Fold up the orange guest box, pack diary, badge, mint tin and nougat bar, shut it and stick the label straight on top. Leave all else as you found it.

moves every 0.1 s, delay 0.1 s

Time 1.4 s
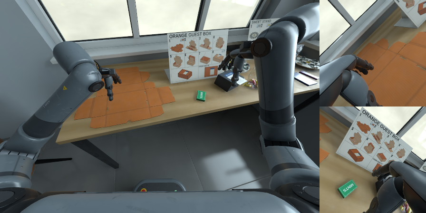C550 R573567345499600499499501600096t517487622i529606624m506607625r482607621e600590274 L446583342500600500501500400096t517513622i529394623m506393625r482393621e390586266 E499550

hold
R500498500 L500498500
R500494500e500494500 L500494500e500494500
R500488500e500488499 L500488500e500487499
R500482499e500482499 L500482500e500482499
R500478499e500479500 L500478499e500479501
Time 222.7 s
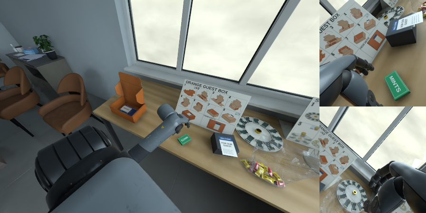C544 R630578273514593535533463587030t517524623i526570625m506570624r485570621e597527148 L535641339500600500415500448096t517510623i529397624m506396625r482396621e448625276 E542544

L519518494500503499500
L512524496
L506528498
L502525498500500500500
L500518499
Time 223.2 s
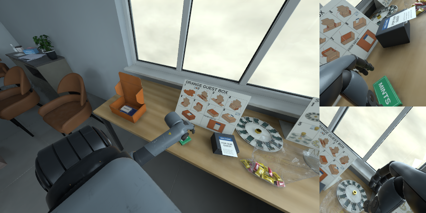C544 R630578273514593535533463587030t517524623i526570625m506570624r485570621e597527148 L542655336500600500413501450096t517510623i529397624m506396625r482396621e450625274 E542544

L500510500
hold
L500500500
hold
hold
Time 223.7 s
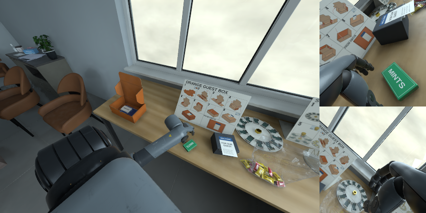C544 R630578273514593535533463587030t517524623i526570625m506570624r485570621e597527148 L542656337501600500413501450096t517510623i529397624m506396625r482396621e450625274 E542544

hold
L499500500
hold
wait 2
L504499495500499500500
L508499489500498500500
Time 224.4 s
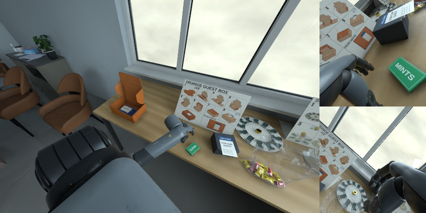C544 R630578273514593535533463587030t517524623i526570625m506570624r485570621e597527148 L542656336501600500414501450096t517510623i529397624m506396625r482396621e450626273 E542544

L513500481500497500500e500500499
L516500476500496500500e499499501
L518500475500496500500e500499503
L518500475500496500500e503500501
L514500480500496500500e505501498
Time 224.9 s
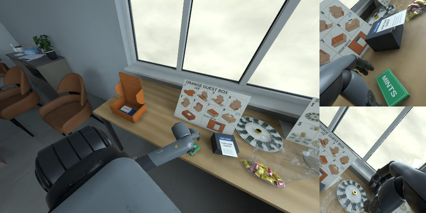C544 R630578273514593535533463587030t517524623i526570625m506570624r485570621e597527148 L551657324501600501417501444096t517510623i529397624m506396625r482396621e451626273 E542544

L510500485500497500500e503501501
L505500492e501500503
hold
hold
hold
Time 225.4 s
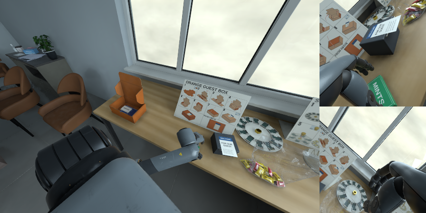C544 R630578273514593535533463587030t517524623i526570625m506570624r485570621e597527148 L553657320500600500419501442096t517510623i529397624m506396625r482396621e452626273 E542544

L499503501
L497506502
L497508502
L499509501
L500508500
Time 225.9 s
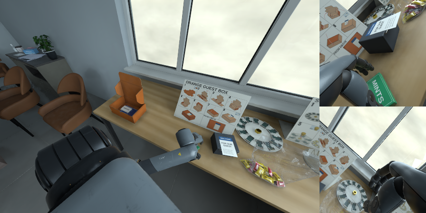C544 R630578273514593535533463587030t517524623i526570625m506570624r485570621e597527148 L553660320500600500419501442096t517510623i529397624m506396625r482396621e451626273 E542544

L500505500
L500502500
L500501500
hold
hold
L500500500
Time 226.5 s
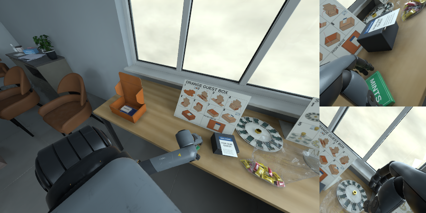C544 R630578273514593535533463587030t517524623i526570625m506570624r485570621e597527148 L553661320501600501419501442096t517510623i529397624m506396625r482396621e450626273 E542544

L500502500
L500504500
L500504500
L500504500
L500504500
L500500500
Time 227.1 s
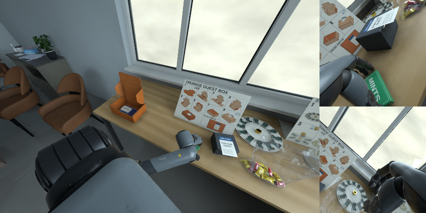C544 R630578273514593535533463587030t517524623i526570625m506570624r485570621e597527148 L553663321501600501419501442096t517510623i529397624m506396624r482396621e450626273 E542544

hold
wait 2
L499500500
hold
Li500501500r500501500
Lt500496501i499507501m500505500r500505500
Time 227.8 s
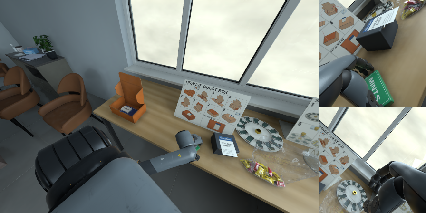C544 R630578273514593535533463587030t517524623i526570625m506570624r485570621e597527148 L553663321501600501419501442095t517509623i529399625m506397625r482397621e450626273 E542544

hold
Lt500494501m500505500r500505500
Lt500495500i500504500m500505500r500505500
Lt500496500m500505500r500505500
Lt500497499i500503499m500505500r501505500
Lt500496500i500503500m500505500r501506500
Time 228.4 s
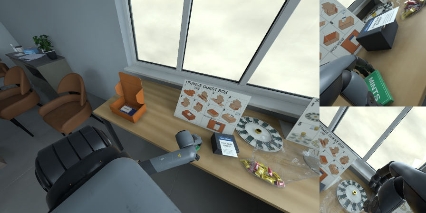C544 R630578273514593535533463587030t517524623i526570625m506570624r485570621e597527148 L553663321501600501419501442081t517502624i528406625m506404624r483405621e450626273 E542544

Lt500495500i500504500m500505500r501506500
L500501500t499500500i500500501m500505500r500505500
L500502500t500501500m500505500r500505500
L499503500t500494501i500503500m500501500r500502500
Lt501486501i500507500m500503500
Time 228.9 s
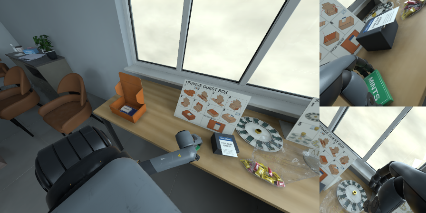C544 R630578273514593535533463587030t517524623i526570625m506570624r485570621e597527148 L553663321501600501419501442078t517502623i528407625m506407624r484413621e450626273 E542544

L499503499t501480501i499509500m500504501
hold
Lm500505500
L500504500t501483500i499509500m500506500
hold
hold
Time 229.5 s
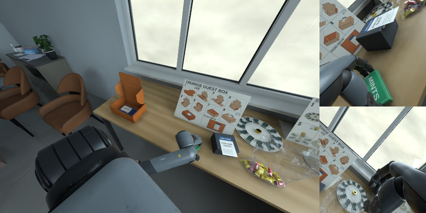C544 R630578273514593535533463587030t517524623i526570625m506570624r485570621e597527148 L553663321501600501419501442075t516499624i528408625m506407624r484413621e450626273 E542544

L500500500
L500498500
L500495500
L500486500
L499476500
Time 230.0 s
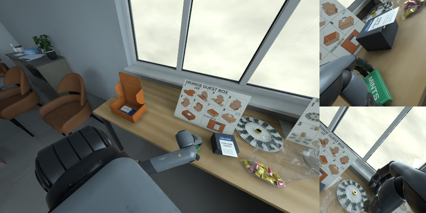C544 R630578273514593535533463587030t517524623i526570625m506570624r485570621e597527148 L552661320500600500419501442075t516499624i528407624m506407624r484413621e450626273 E542544

L500465500t502484501i499510501
L499461501
L489473506499499500500
L477489512500497500500
L463496518500496500500
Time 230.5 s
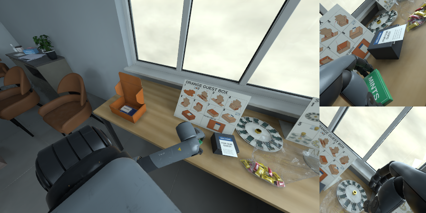C544 R630578273514593535533463587030t517524623i526570625m506570624r485570621e597527148 L547646323501600500420501440075t517499624i528407625m506407624r484413621e449625274 E542544

L452495523500495500500
L447494525500495500500
L447494525500495500500
L448495525500494501500
L448495525500494501500
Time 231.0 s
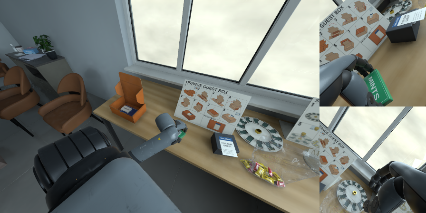C544 R630578273514593535533463587030t517524623i526570625m506570624r485570621e597527148 L520643336501600501426501432075t517499624i528407625m506407624r484413621e432621270 E542544

L448494525500495500500
L447494526500495500500
L448495525500494501500
L448495525500494501500
L447494525500494500500
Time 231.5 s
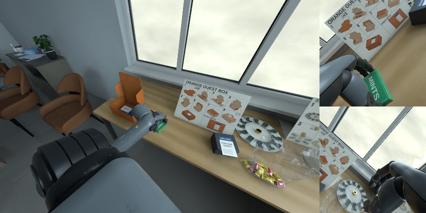C544 R630578273514593535533463587030t517524623i526570625m506570624r485570621e597527148 L494640349501600500433501426075t517499624i528407625m506407624r484413621e419614266 E542544

L448494525500494500500
L448495525500494501500
L448495525500495501500e490492501
L448494525500495501500
L447494525500494500500
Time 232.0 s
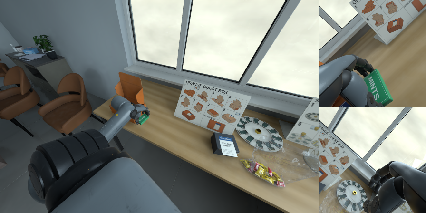C544 R630578273514593535533463587030t517524623i526570625m506570624r485570621e597527148 L463637364500600500441500419075t517499624i528407625m506407624r484413621e412608266 E542544

L448494525500494500500
L449495525500495501500
L455495527500495501500
L466496530501495500500
L488499535
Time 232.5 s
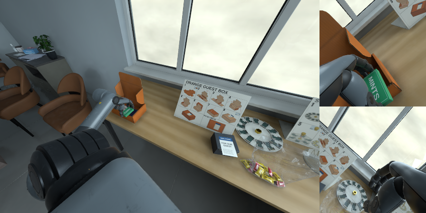C544 R630578273514593535533463587030t517524623i526570625m506570624r485570621e597527148 L439634377501600500449500414075t517499624i528407625m506407624r484413621e409604273 E542544

L509504538500499501500
L519514535500499501500
L520526528
L514541517
L507550508
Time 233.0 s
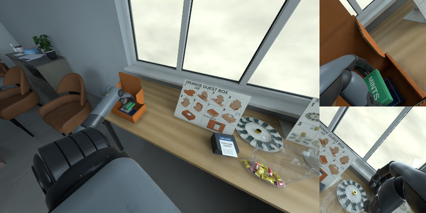C544 R630578273514593535533463587030t517524623i526570625m506570624r485570621e597527148 L444645396501600500451500413075t517499624i528407625m506407624r484413621e415605288 E542544

L503542501
L502527499
L501517499
L501510499
L501504499t503484500i499511501
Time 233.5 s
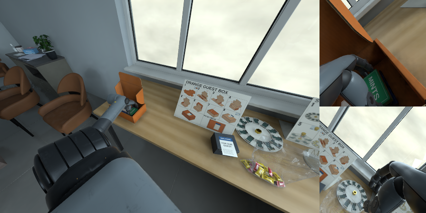C544 R630578273514593535533463587030t517524623i526570625m506570624r485570621e597527148 L445659396500600500451500413075t517499624i528407625m506407624r484413621e419609288 E542544

L500502499
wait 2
Lt501488501i499508501m500504500
Lt500496500i500503500m500501500
Lt500501500i500499500m500499500
Lt500501500r500498500
L500502500t500502500i500498500m500498500r500497500
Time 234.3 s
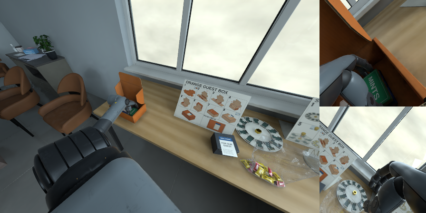C544 R630578273514593535533463587030t517524623i526570625m506570624r485570621e597527148 L445660396500600500451501413079t517501623i528406625m506406624r484412621e419609288 E542544

Lt500502500i500498500m500497500r500496500
Lt500506500i501494500m500494500r499493500
Lt500507500i501493500m500492500r499488500
Lm500495500r499491500
Lt500502500i500499500m500498500r499494500
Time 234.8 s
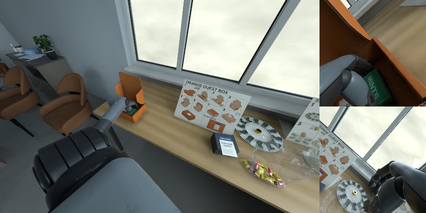C544 R630578273514593535533463587030t517524623i526570625m506570624r485570621e597527148 L445660396500600500451500413094t517508623i529398625m506398624r483400621e419609288 E542544

hold
Li500501500
L500499500
L500494500
L500485499
L499466498
L497449496
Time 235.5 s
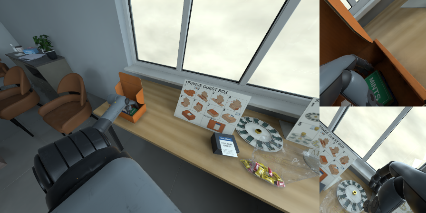C544 R630578273514593535533463587030t517524623i526570625m506570624r485570621e597527148 L445655396500600500451500413094t517508623i529399625m506398624r483399621e417607287 E542544

L492449489
L485460479
L477473468
L473482462
L482474471499501499500
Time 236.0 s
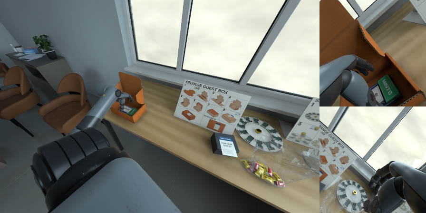C544 R630578273514593535533463587030t517524623i526570625m506570624r485570621e597527148 L435633383500600501451501413094t517508623i529399625m506398624r483399621e408603276 E542544

L498462483500502499500
L523463490501504498500
L543470491502507496500
L553475490503509496500
L555476489504510496500
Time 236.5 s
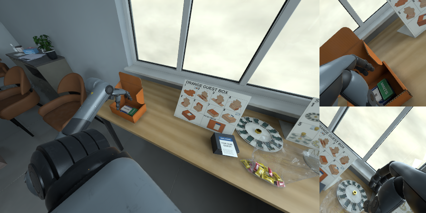C544 R630578273514593535533463587030t517524623i526570625m506570624r485570621e597527148 L446616376504600504444505417094t517508623i529399625m506398624r483399621e406601276 E542544

L556476489504510495500
L555477489504509495500e510506515
L555477489504509495500
L556477489504509495500
L556477489503509495500
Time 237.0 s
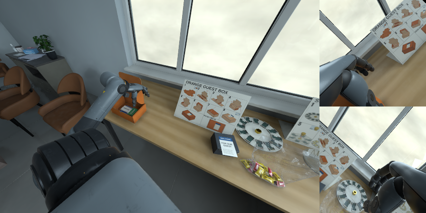C544 R630578273514593535533463587030t517524623i526570625m506570624r485570621e597527148 L480602369514598510430517430094t517508623i529399625m506398624r483399621e411603285 E542544

L556476489503510495500
L555476489504510495500
L555477489504509495500
L556477489504509495500
L555477489504509495500
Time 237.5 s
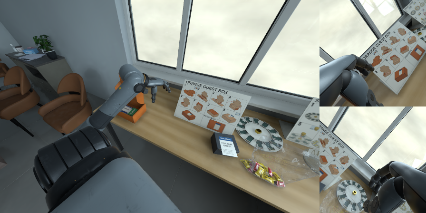C544 R630578273514593535533463587030t517524623i526570625m506570624r485570621e597527148 L508591364523596513422527444094t517508623i529399625m506398624r483399621e420601302 E542544

L554477490504509495500
L553478490504509495500
L544482492504508496500
L531487494503505497500
L516493497501503498500
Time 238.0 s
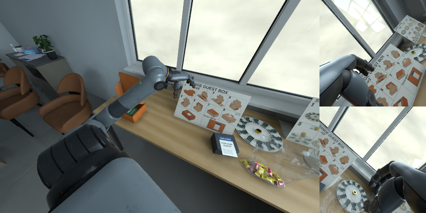C544 R630578273514593535533463587030t517524623i526570625m506570624r485570621e597527148 L535580359532593516416536459094t517508623i529399625m506398624r483399621e432597317 E542544

hold
hold
hold
L500500500
B500500496
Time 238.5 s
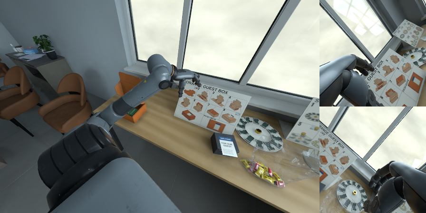C544 R630578273514593535533463587030t517524623i526570625m506570624r485570621e597527148 L538578358533593515416537460094t517508623i529399625m506398624r483399621e433597317 E542544

B500500489
B500500480
L501500499 B500500471
R501500498 B500500464
B500500457
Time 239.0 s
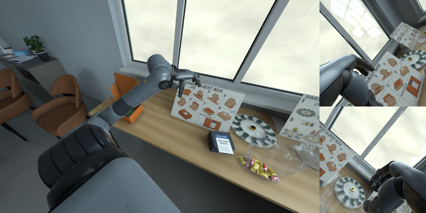C544 R630578273514593535533463587030t517524623i526570625m506570624r485570621e596527146 L538579358534593515416537460094t517508623i529399625m506398624r483399621e435597318 E542544

B500500452
B500500445
B500500440
L501499500 B500500434
B500500429
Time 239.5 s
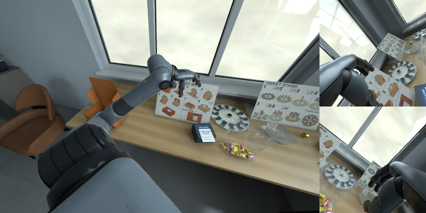C544 R630578273514593535533463587030t517524623i526570625m506570624r485570621e595526145 L538579358534593515416537460094t517508623i529399625m506398624r483399621e436597319 E542544

R501500499 L501500499 B500500425
B500500422
B500500420
R499499499 B500500418
B500500417
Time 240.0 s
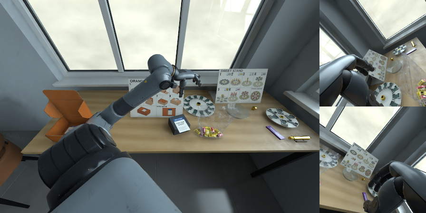C544 R630578272514593535533463587030t517524623i526570625m506570624r485570621e594526145 L538578358533593515416537460094t517508623i529399625m506398624r483399621e437597319 E542544

B500500416
B500500416
B500500418
B500500421
B500500423
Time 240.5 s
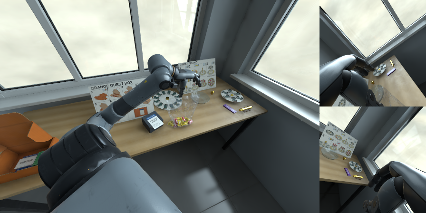C544 R630578272514593535533463587030t517524623i526570625m506570624r485570621e594526145 L538578358533593515416537460094t517508623i529399625m506398624r483399621e436597319 E542544

B500500427
B500500432
B500500437
L499500500 B500500442
R499500501 B500500448
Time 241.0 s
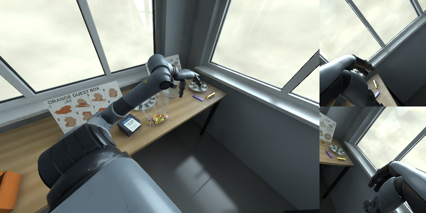C544 R630578272514593535533463587030t517524623i526570625m506570624r485570621e595526146 L538578358533593515416537460094t517508623i529399625m506398624r483399621e436597319 E542544

B500500455
B500500463
L499500501 B500500470
B500500477
R499500501 B500500485
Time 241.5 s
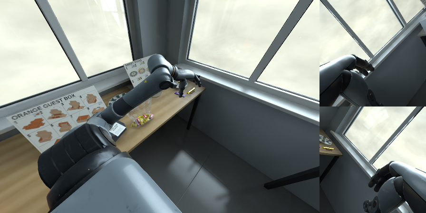C544 R630578273514593535533463587030t517524623i526570625m506570624r485570621e596526147 L538578358533593515416537460094t517508623i529399625m506398624r483399621e434597318 E542544

L498500500 B500500493
hold
hold
hold
hold
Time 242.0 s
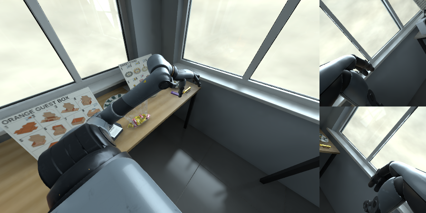C544 R630578273514593535533463587030t517524623i526570625m506570624r485570621e597527148 L538578358533593515416537460094t517508623i529399625m506398624r483399621e433597317 E542544

hold
B504500499
B514500498
B526500497
B537500497
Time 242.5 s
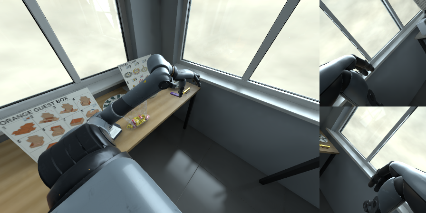C544 R630578273514593535533462587030t517524623i526570625m506570624r485570621e598527149 L538578358534593516416537460094t517508623i529399625m506398624r483399621e434597318 E542544

B548500496
B556500494
B561500493
B563499493
B563499494
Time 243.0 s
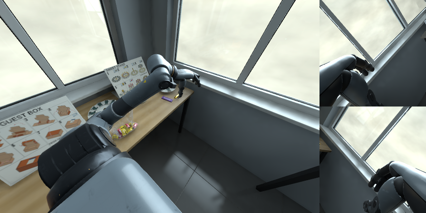C544 R630578273514593535533463587030t517524623i526570625m506570624r485570621e597527148 L538579358533593515416537460094t517508623i529399625m506398624r483399621e433597317 E542544

B561500495
B557500497
B549500495
B540500495
B529500497
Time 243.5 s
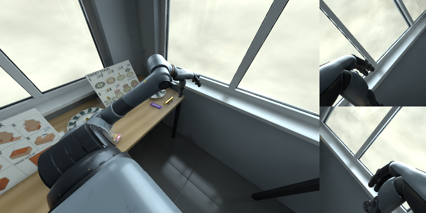C544 R629579273513593534533463587030t517524623i526570625m506570624r485570621e596526147 L537579358533593515416536460094t517508623i529399625m506398624r483399621e432597316 E542544

B517500499
hold
hold
hold
hold
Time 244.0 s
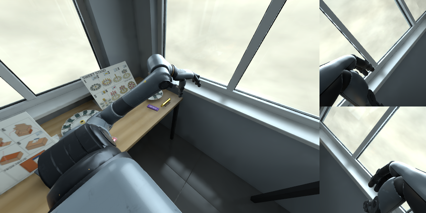C544 R630578273514593535533462587030t517524623i526570625m506570624r485570621e597527149 L538578358534593515416537460094t517508623i529399625m506398624r483399621e434597318 E542544

hold
L494509508499498501500t500498500i500502500m500502500r500502500
L485518515498495502500t500492500i499507500m500508500r501507500
L475528523497492503500t500487500i499512500m500513500r501512500
L470535529496491504500t499488500i499511500m500513500r501512500
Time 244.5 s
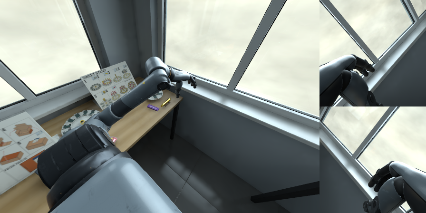C544 R630578273514593535533463587030t517524623i526570625m506570624r485570621e597527148 L530588366529595515419532452074t517499624i528408625m506408624r483408621e430598314 E542544

L468540532495490505500t499488500i499511500m500512500r501512500
L468540533496489506500t500497500i500501500m500501500r501506500
L468539533496489506500t500491500i500504500m500502500r500505500
L467539532496489505500t500497500i500503500m500503500
L467539532496489505500m500505500
